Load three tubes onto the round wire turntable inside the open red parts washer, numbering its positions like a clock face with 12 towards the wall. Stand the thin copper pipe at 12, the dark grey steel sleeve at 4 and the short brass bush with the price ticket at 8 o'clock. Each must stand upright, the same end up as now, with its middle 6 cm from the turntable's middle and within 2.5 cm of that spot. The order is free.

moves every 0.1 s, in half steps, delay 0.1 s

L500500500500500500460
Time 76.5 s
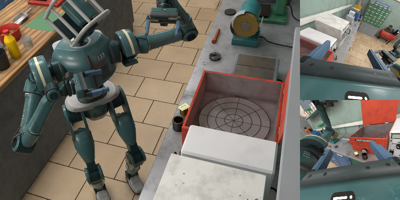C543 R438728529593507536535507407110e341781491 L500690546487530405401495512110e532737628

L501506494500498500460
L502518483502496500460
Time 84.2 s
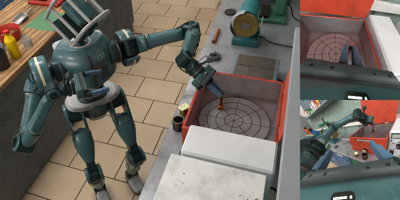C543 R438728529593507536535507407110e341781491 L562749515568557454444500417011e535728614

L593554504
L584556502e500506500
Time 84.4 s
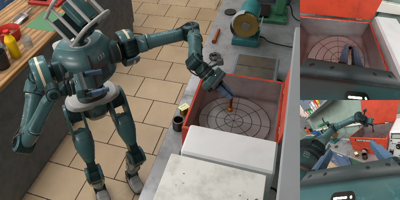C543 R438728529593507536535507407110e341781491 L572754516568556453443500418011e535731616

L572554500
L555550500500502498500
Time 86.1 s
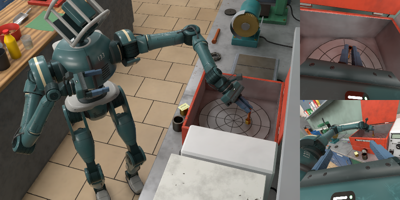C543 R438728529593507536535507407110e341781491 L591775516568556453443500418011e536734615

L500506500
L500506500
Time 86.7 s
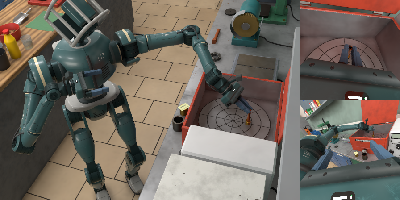C543 R438728529593507536535507407110e341781491 L591776516568555452442500418011e536734614

hold
hold
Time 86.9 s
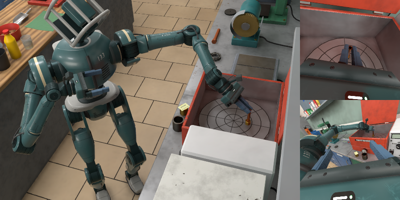C543 R438728529593507536535507407110e341781491 L591776516568556452442500418011e536734614

hold
hold
L500500500500500500527
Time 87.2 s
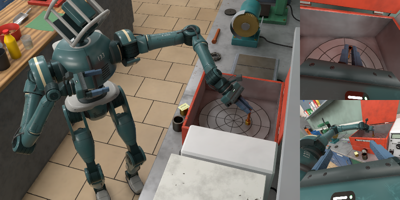C543 R438728529593507536535507407110e341781491 L591776516568556452443500418011e536734614

hold
hold
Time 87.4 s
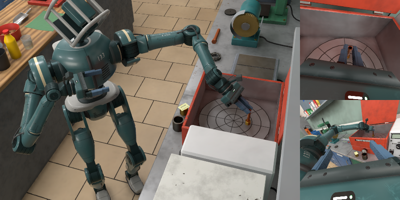C543 R438728529593507536535507407110e341781491 L591776516568556452443500418020e536734614

hold
hold
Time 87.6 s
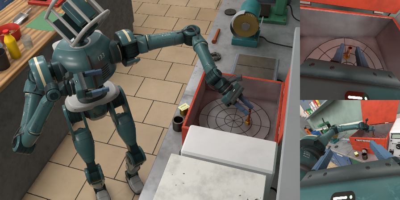C543 R438728529593507536535507407110e341781491 L591776516568556452442500418037e536734614

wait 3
L495488503
L486474509500498500500
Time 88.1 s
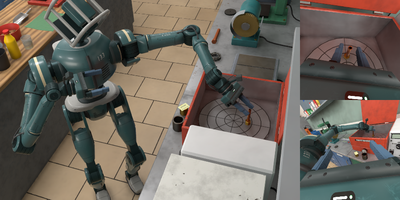C543 R438728529593507536535507407110e341781491 L591776516568556452442500418038e536734614

L471458517500496502500
L456448522500494502500
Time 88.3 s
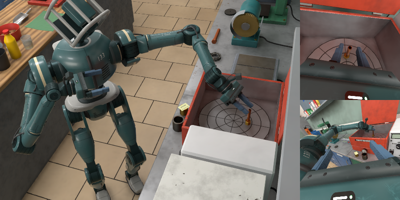C543 R438728529593507536535507407110e341781491 L590773517568556453443500418038e535734616

L434444525503494503500
L418446526503490503500
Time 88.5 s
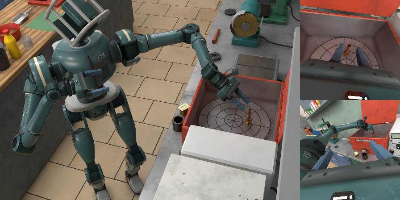C543 R438728529593507536535507407110e341781491 L585768519569556454445500417038e535734618

L406454527503488503500
L397464527503486505540
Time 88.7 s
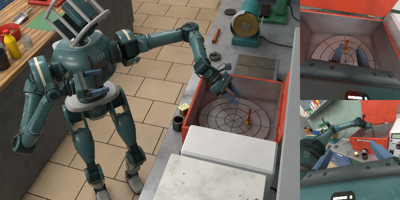C543 R438728529593507536535507407110e341781491 L577762522569558457447500415038e534733621

L395474525503486505540
L393482524503486505540
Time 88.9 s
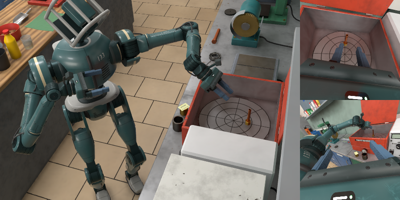C543 R438728529593507536535507407110e341781491 L567758525571559461451500413039e534733621

L391488524503486505536e503476469
L390496522504484507500e505472456
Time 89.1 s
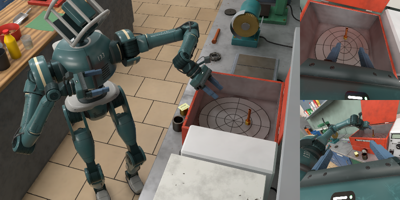C543 R438728529593507536535507407110e341781491 L555756528571560465456500410057e535732619

L390510520504482507500e506472443
L392524520504482507500e503474432
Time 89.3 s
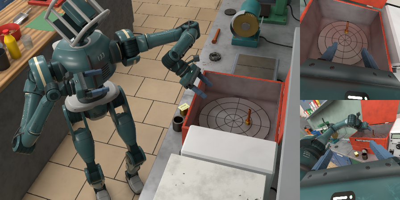C543 R438728529593507536535507407110e341781491 L544755530572562469460500408075e535729615

L400544518501480506500e501478422
L409562516501480506500e495478415
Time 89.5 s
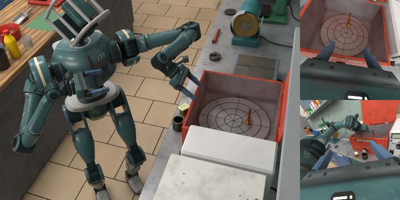C543 R438728529593507536535507407110e341781491 L533757533572564474466500406084e535726609

L423580513503484505500e490474416
L437592512503486505500e484472418
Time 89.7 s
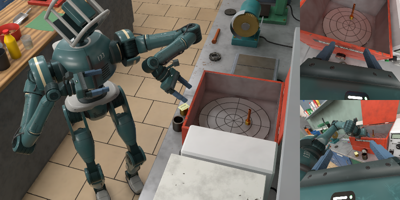C543 R438728529593507536535507407110e341781491 L523763535572566479473499404084e535724600

L450598513501488506500e485488425
L460600515501492504500e489516433
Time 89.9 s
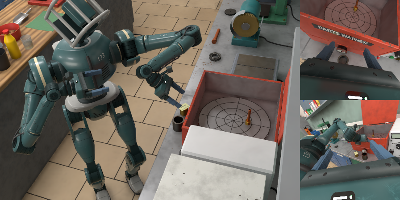C543 R438728529593507536535507407110e341781491 L516772536572567484478500402084e534721591

L470592513500494502500e494534444
L478578511e494538456
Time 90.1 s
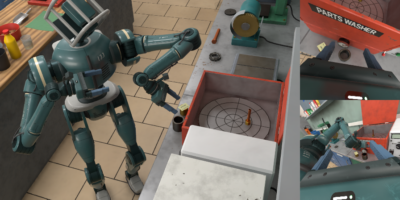C543 R438728529593507536535507407110e341781491 L512783538572568486481500402084e532722584

L485558507e495530470
L489542507
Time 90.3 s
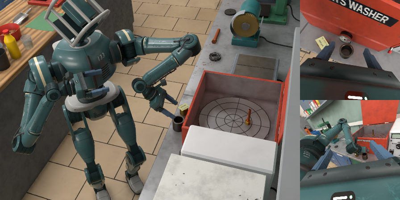C543 R438728529593507536535507407110e341781491 L509791539572568488483500401084e531726579

L495522503
L498508500500500502500
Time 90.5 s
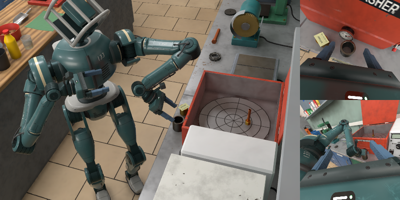C543 R438728529593507536535507407110e341781491 L508796540572568488483500401084e531729576

hold
hold
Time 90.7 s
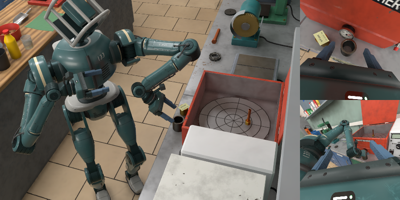C543 R438728529593507536535507407110e341781491 L508797540572569488483500401084e531730576

L506512499
L512526497
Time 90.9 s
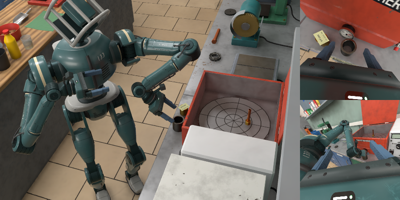C543 R438728529593507536535507407110e341781491 L508797540571569488483500401084e531730576

L520538498
L524544497
